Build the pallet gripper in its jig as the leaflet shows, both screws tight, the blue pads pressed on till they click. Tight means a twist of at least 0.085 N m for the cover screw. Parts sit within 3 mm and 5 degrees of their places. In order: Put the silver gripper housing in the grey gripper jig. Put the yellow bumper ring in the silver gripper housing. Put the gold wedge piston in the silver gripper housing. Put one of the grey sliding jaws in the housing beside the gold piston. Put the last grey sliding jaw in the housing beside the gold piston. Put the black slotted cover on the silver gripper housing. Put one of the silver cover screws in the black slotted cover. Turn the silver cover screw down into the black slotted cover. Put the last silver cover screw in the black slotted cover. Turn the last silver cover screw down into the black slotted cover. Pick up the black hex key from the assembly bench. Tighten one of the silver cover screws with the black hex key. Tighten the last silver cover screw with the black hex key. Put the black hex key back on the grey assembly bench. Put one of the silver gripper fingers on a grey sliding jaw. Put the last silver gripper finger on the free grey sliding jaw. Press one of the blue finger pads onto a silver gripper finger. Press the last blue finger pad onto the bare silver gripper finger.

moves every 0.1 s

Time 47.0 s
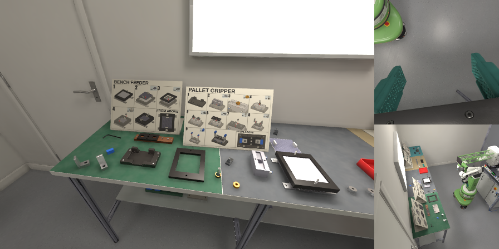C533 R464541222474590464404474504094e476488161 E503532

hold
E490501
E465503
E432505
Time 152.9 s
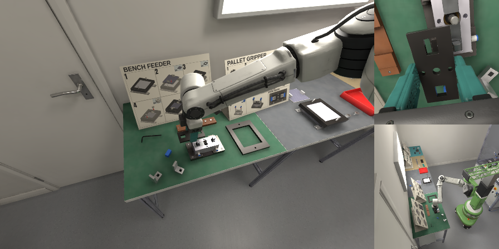C551 R507618335500600500529500404050e579518313 E478550

hold
hold
R509500499
R518500497
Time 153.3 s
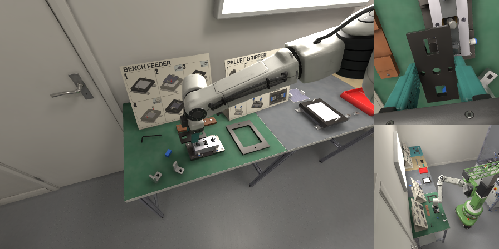C551 R509619334500600500529500404050e580519313 E478550

R523500495
R523499494
R523500494e520493493
R522501495
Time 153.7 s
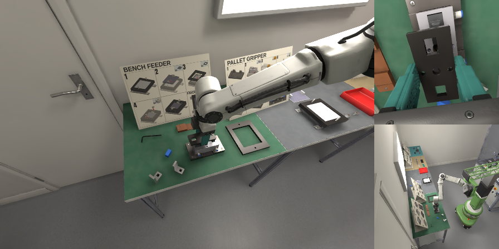C551 R519619332500600500529500404050e589517310 E478550

R516505497
R510510498
R504511499
R503514499
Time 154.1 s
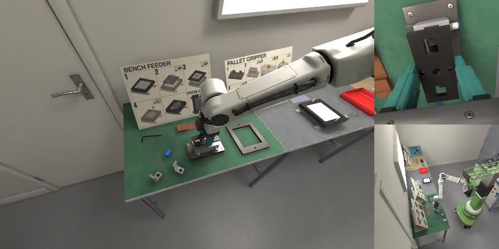C551 R522620332500600500530500404050e592518309 E478550

R503517499
R503519499
R502518498
hold
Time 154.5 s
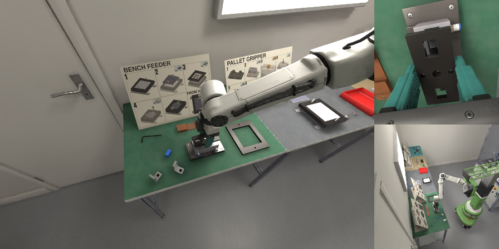C551 R522622332500600500530500404050e592519309 E478550

hold
R502508498
R502503499
R501502499
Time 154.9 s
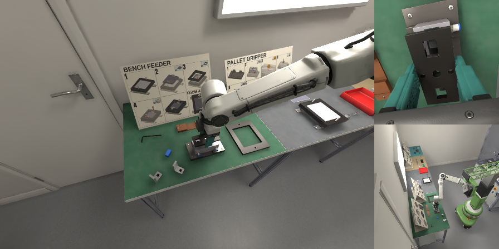C551 R522621332500600500529500404050e593518309 E478550

R500502499
R500502498
hold
R501502498
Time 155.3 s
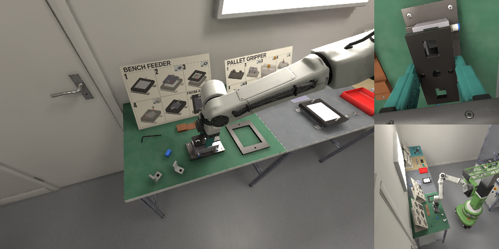C551 R522621332500600500529500404050e593518309 E478550

R502502498
hold
R502502499
R502502500
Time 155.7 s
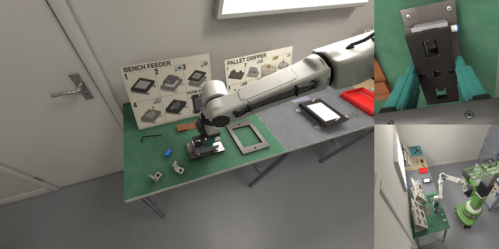C551 R523621331500600500529500404050e593518309 E478550

R501502501
hold
R499500501
R499499501e497497501
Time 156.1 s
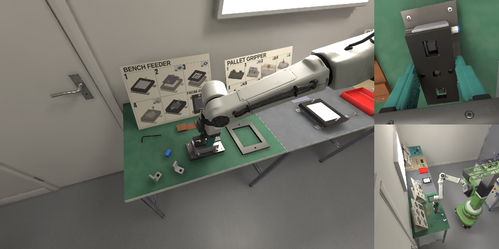C551 R523622332500600500529500404050e593519309 E478550

R498501500
R499506499
R500510498
R501508499
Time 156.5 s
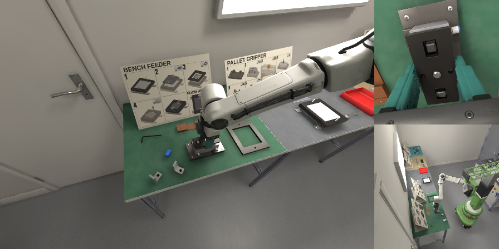C551 R522625331500600500529500404050e592520309 E478550

hold
hold
hold
R500502500
R500504500
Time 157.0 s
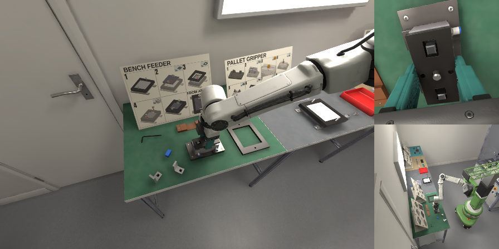C551 R523626331500600500529500404050e592521309 E478550

hold
R500501500
hold
hold
R500500500501500500515
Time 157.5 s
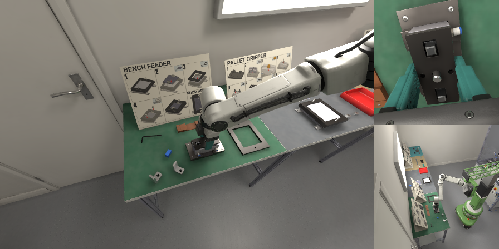C551 R523627331500600500529500404050e592522309 E478550

R500500500501500500509
R500500500500500500500
hold
hold
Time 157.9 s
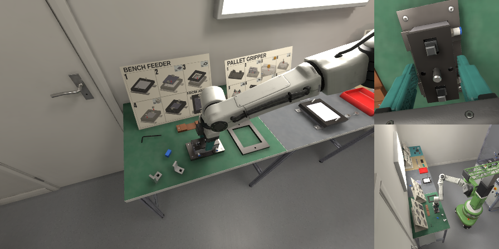C551 R523627331500600500529500404062e592522309 E478550

hold
hold
hold
R500487500500501500500
R501475502500503500464
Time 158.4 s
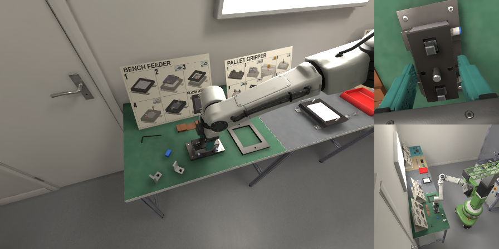C551 R523625331500600500529500404059e592521309 E478550

R502474510500510500500e501480498
R504481518500519500500
R505489525500525500500
R508496528500529500500
